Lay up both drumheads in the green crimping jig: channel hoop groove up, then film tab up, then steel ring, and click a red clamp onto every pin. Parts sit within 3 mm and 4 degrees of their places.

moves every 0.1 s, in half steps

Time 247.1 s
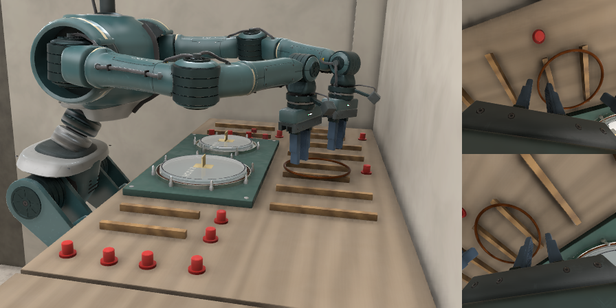C517 R545587523504600505435506425026e488536470 L570588555495600494435492425026e517527607

hold
hold
R500508500500502500500 L500508500
R500518502 L500518500
R501532502 L498534500
R501540502 L499542498
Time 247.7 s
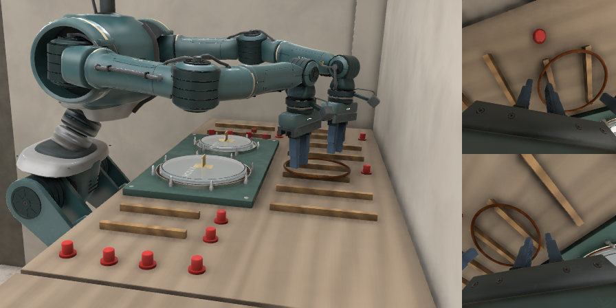C517 R545591524504600505434506425026e488538470 L570591555495600494435493425026e517528608

R501536502 L499538498
R500526502 L499524498
L498512500
L500504500
R500502500
hold
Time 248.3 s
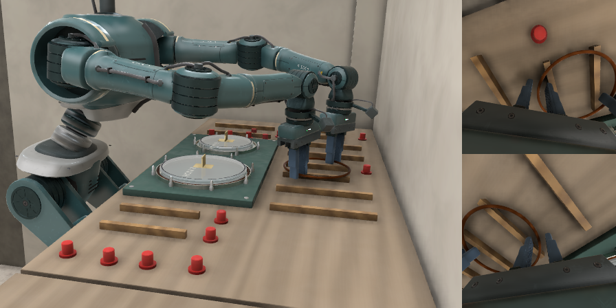C517 R545596524504600505434506425026e488540470 L570597554495600494435492425026e517531607

R500502500500500500474 L500502500500500500474
hold
hold
R500502500
hold
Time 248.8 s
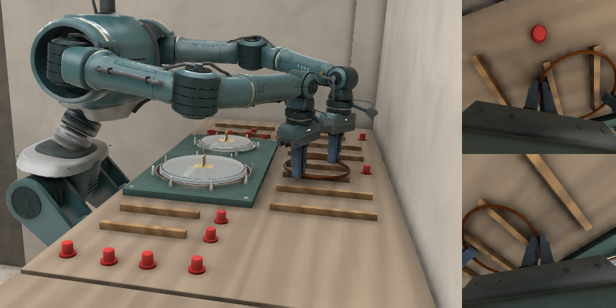C517 R545596524504600505434506425006e488540470 L570597554495600494435492425006e517531607

hold
R500498500 L502498500
R500486500 L502488500
R498474500 L499474504
R488462507502496499500 L485462513500498502500
R476460517505492495500 L467460525495494505500
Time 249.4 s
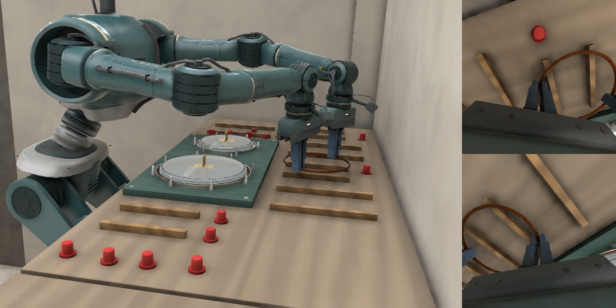C517 R544592525505600505435507425006e488538470 L569593555495600494435492424006e517529610

R458462531510488492500 L445462543490488508500
R444466544512482491500 L425466558488482509500e490464629
R435472550514480491500 L413470566485480511500
R432476554516478492500 L408476569483480512500
R434482554516478492500 L406482566483480512500
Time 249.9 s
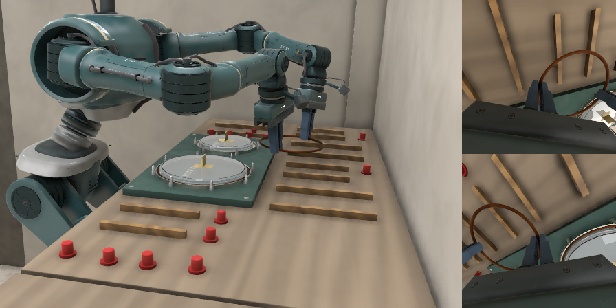C517 R531584536512598518447521418006e484538463 L550584569489598481448478417006e514522641

R434484554516478492500 L406484566483480510500
R434486554516478493500 L406486566483480510500
R434490554518478494500 L406486566483480510500
R435492557518478494500 L407490564484480508500
R435494557518478494500 L405494564482480508500e403514600
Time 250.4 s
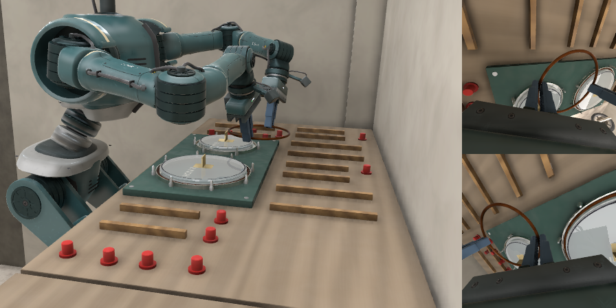C517 R514581550514593535465538414006e482541461 L526581587487593465467462414006e496524671

R435498557518478494500 L407500562482480508500
R438504553517480496500 L410504561482482506500
R448510547517482498500 L420508551485484505500
R458514537513486497500 L435514540487486503500
R474516523509490498500 L459518525491492504500
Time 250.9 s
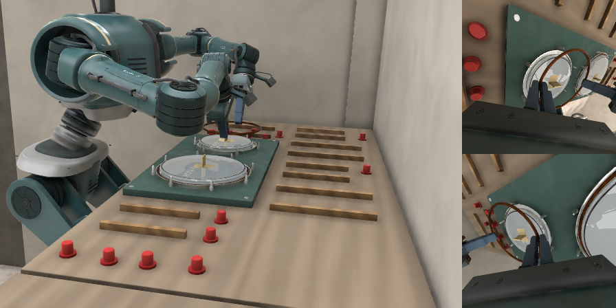C517 R499582563511586549481551416006e482547463 L506582601490586450482449416006e468530690

R487516513 L478516513
R495512505 L491510504498500501500
R498506500502500499500
hold
R502500500
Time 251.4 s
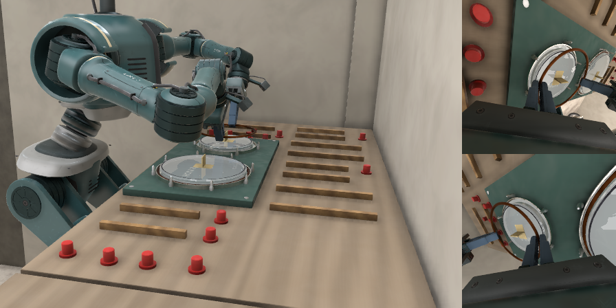C517 R497585564510585552484553417006e482550463 L503585603490585448484447417006e464531692

hold
hold
hold
R500512500 L498514500
R500526500 L498528500
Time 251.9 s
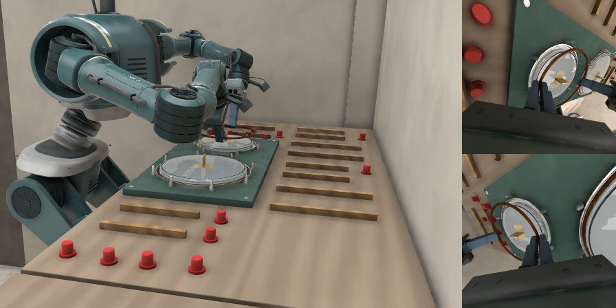C517 R497587564510585552484553417006e482550463 L503586603490585448484447417006e464532692

R500534500 L498534500
R500530500 L500530500
R500518500 L498520500
hold
hold
hold
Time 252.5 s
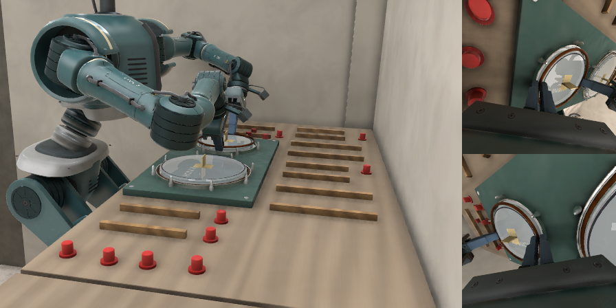C517 R497592564510585552484553417006e480553463 L503591603490585448484447417006e465532692

R502500500500502500522 L500500500500500500523
hold
hold
R498500500
hold
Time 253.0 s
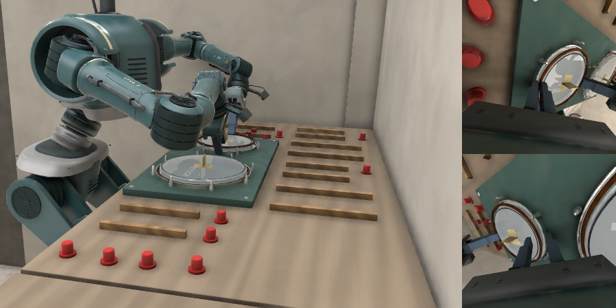C517 R497592564511585552483553417028e481553463 L503592603490585448484447417006e465532692

hold
hold
hold
hold
hold
R500496498 L501496502
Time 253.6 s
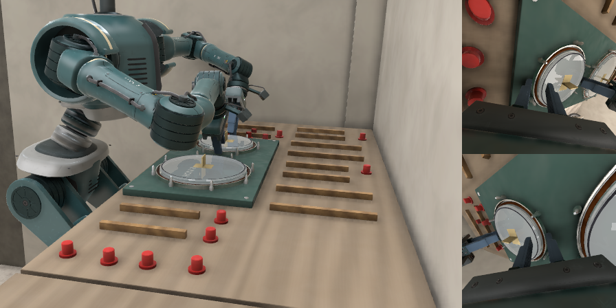C517 R497592564511585552483553417028e480553463 L503591603490585448484447417029e465532692

R499488494 L500488508
R498482491496500501500 L502484511506500499500
R497486493487500503500 L501486506513500497500
R499488496476500505500 L501488502521500497500
R499486496470500505500 L501484502528500496500
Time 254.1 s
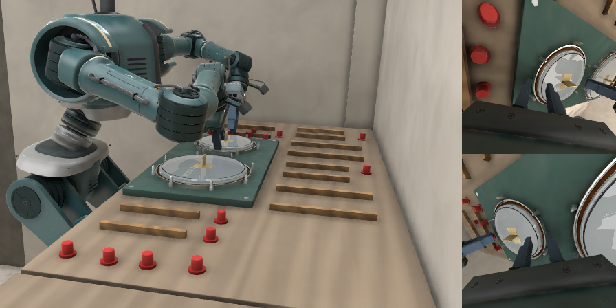C517 R497588563509589544482545413028e484549465 L503588605491589455483454413029e466532691

R499482496466500506500 L501482504534500494500
R499482494465500508500 L501482506536500494500
R499482494465500508500 L503480507534500494500e552470473
R499480494466500506500 L501480504532500493500e553466467
R499482496468500505500 L501482504530500493500e548476470
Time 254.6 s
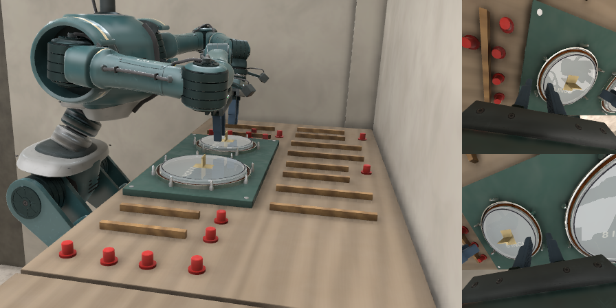C517 R497583561503599515480515403028e492537479 L503583606497599484481484403029e479525685

R499484496474500504500 L499486504526500496500e542482471
R501488496481500504500e511474531 L500490502519502496500
R500492498487500503500e505476522 L500492502513500499500
Re503488513 L500496502506500499500
hold
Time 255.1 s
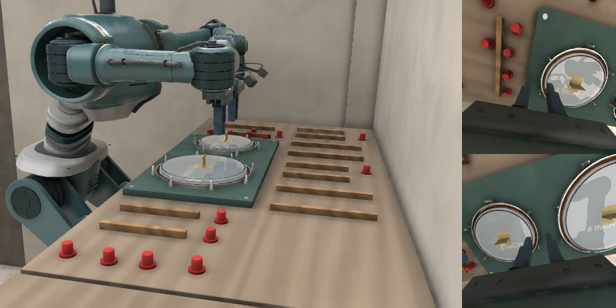C517 R497580561500600499480499402028e495531487 L503581607500600500481500402029e486522680

R500500500500500500500
hold
hold
B501502500
B504508500
B508517500
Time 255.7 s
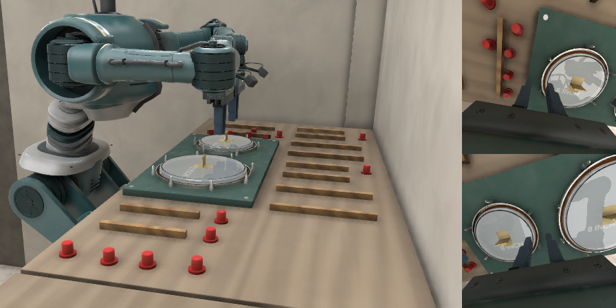C517 R497580562500600499480499402028e496531488 L504581608500600500481500402029e487522681

B511525500
B513529501
B513529501
B511526500
B508519500
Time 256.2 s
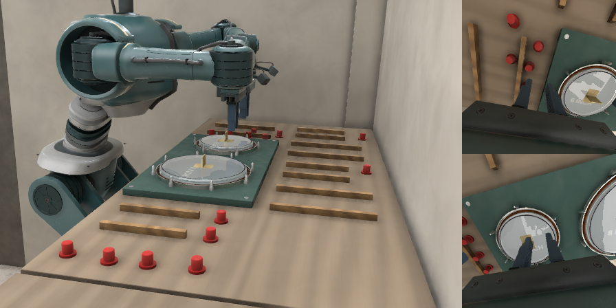C517 R505580573500600499480499402028e504531501 L512581620500600500481500402029e495522694

B504510500
hold
hold
hold
R500500500
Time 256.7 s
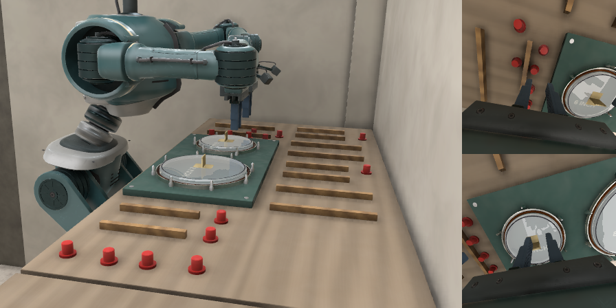C517 R507580577500600499480499402028e506531503 L514581623500600500481500402029e496522696

hold
hold
R511496496502504500500 L512496501502504500500
R525492489502510499500 L528492504502510499500
R548492478504518499500 L556492507505518497500
R570494471507526497500 L580494510509526498500
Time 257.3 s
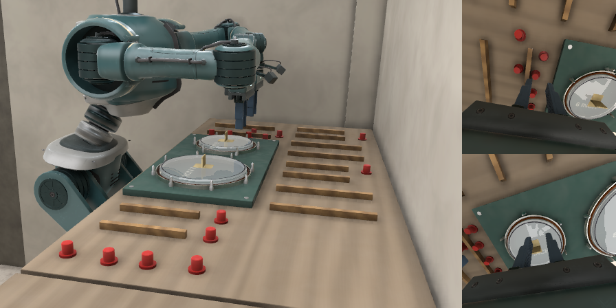C517 R512579575500600501473501404028e505531500 L520580624501600502474502403029e498521695

R586496465509532498500 L598496513511532496500
R594498460509536496500 L606498513512536494500
R598500459510538494500 L610500513512538494500e535490465
R598502459508536494500 L612502514512538494500e532492467
R600504458508536494500 L612504514510536492500e531494466
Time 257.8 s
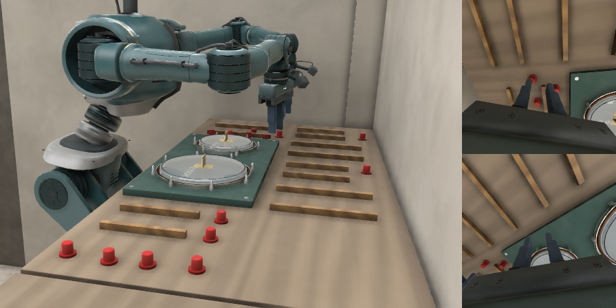C517 R534579565504600508447509415028e502532493 L544579627505599510448511415029e507520686

R600504460508536494500 L612506514511536490500e528498468
R598506457508538492500 L614504514509538490500e529498464
R598506457506538491500 L614506512509538490500
R600508458506536491500 L612508512509538490500
R600510460506536491500 L614510512507538487500
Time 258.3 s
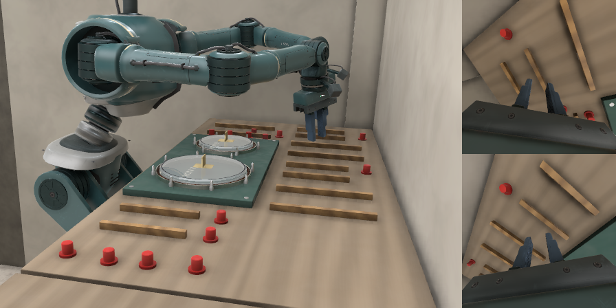C517 R562580553514598511422518441028e503533494 L576581630518597514423523441029e515520676

R599512462504536491500 L614510512507536487500
R595512463504534491500 L610512511507534487500
R582516468504528491500 L595514508505530489500
R566518474502524492500 L576516508502524490500
R544516486501516494500 L551516504501516494500
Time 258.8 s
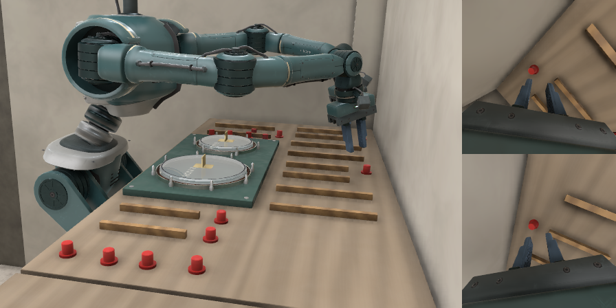C517 R585584544524597510410526466028e506535503 L602585632530595511412532465029e522525665

R526512494501508496500 L530514503501510496500
R511506498
R504502501 L504502501
hold
hold
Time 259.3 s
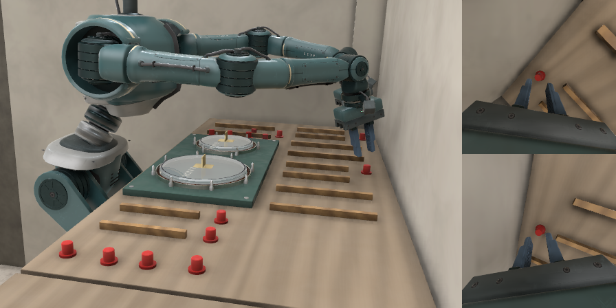C517 R588586543526596509409527469028e506535506 L606587633532594510411534469029e523526663

hold
R503510503 L504512501
R507524506500500502500 L510524502
R510540509 L514538503
R512546509 L517542506
R511540505 L513540505
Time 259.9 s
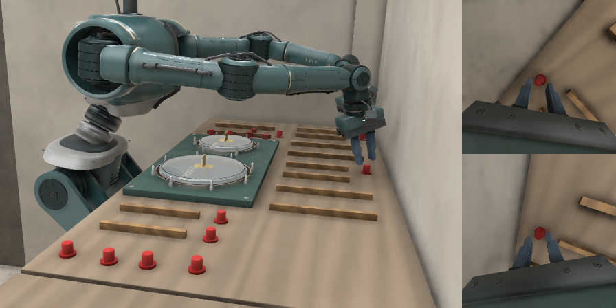C517 R590593544525596509409526469028e507538512 L609594634532594510411534469029e524530660

R508530502 L512528503
R504516501 L506514501499500498500
hold
hold
L500500500
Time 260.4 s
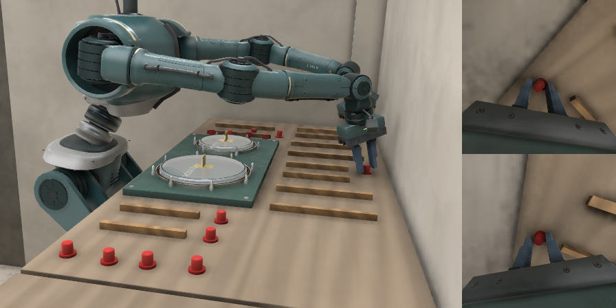C517 R591597545525596509409527469028e507540514 L610598634533594510411534469029e524533659

R500500500498500500472 L500500500500500500471
hold
R500500500500500500500
hold
hold
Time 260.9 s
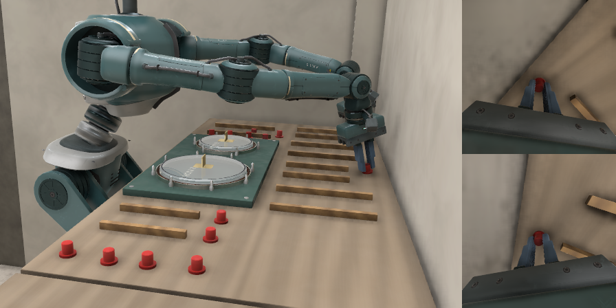C517 R591597545525596509409527469016e507540514 L610597634533594510411534469017e524532659

hold
R500502500 L500504500
R500494500 L500496500
R500484500 L498482500
R496472499500502500500 L491470496500502502500
R488466499500504500500 L477468493500506502500
R465470500499512504500 L451472482499516506500
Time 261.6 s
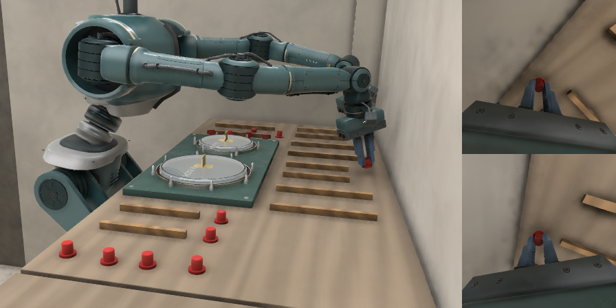C517 R590592544525596508408527470016e507538512 L608592633532594509410533471016e523530661

R440474500499518506500 L424476472498524508500
R418476499498524508500 L407478466498530510500e470470559
R406480498500528508500 L400482462499532512500e469476552
R401484501500530510500 L396486461499532514500e471482545
R401486501500530510500 L394488461499532512500e472488541
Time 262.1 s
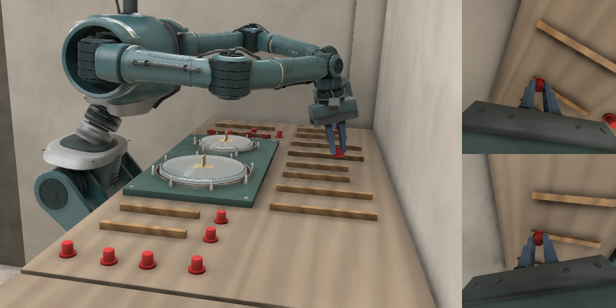C517 R570586545521598502403521491016e503535494 L585586625526597501404526495016e516524675

R401486501499530512500 L394488463499534512500
R399486501502530511500 L394490463501534513500
R399490501502530511500 L394492463501532513500
R401492501502532511500 L394492461501532513500
R401492501502532511500 L394492461503534513500
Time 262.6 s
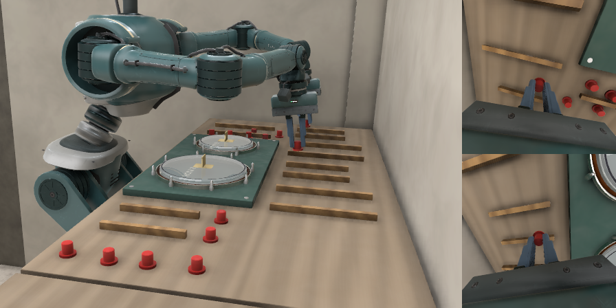C517 R544583545512599498402513517016e498534483 L557584616516599495404517523016e510522683

R399492503502530511500 L394494463503534513500
R399494503504530511500 L394496463504534511500e501492496
R401496503504530511500 L393498465504532511500e504488491
R404500504504530511500 L398500464506532512500e512490482
R411502504504528509500 L403502467506530510500e516490477
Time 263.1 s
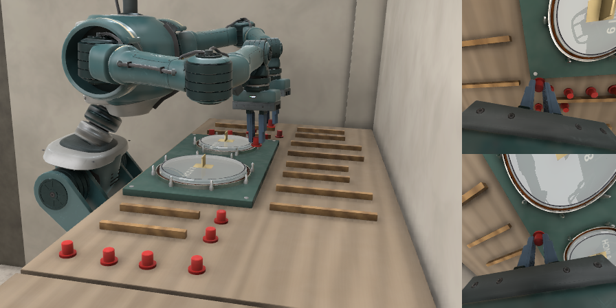C517 R518582545504600498410504543016e493535476 L529583606505600496414506551016e511520682

R427506503504522507500 L416506472504526507500
R444508503503518507500 L431508478504522507500
R465510502503512505500 L456510486503514505500
R481512502501506502500 L477512493501508502500
R492508500 L491508496
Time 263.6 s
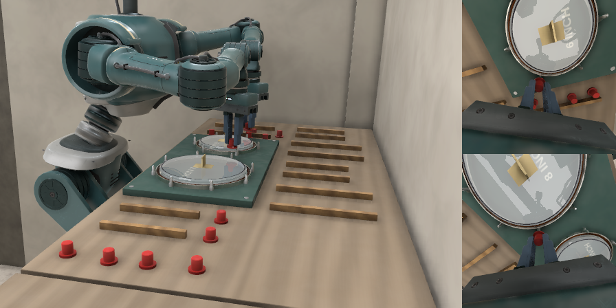C517 R505584546499600500417499556016e491537473 L514585602500600499424501565016e514519677

hold
L500500500
hold
hold
R500510498 L502510500
R501522496 L501520502
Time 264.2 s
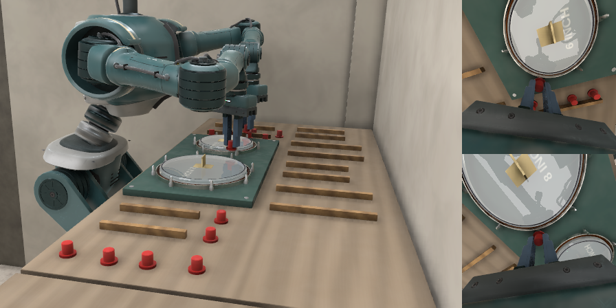C517 R505586546499600500417500556016e491537473 L514586602500600499424501565016e515520677

R501530496 L500528502
R500532498 L500530502
R500534500 L500534502
R500536500 L500534502
R500536500 L500540502501500502500
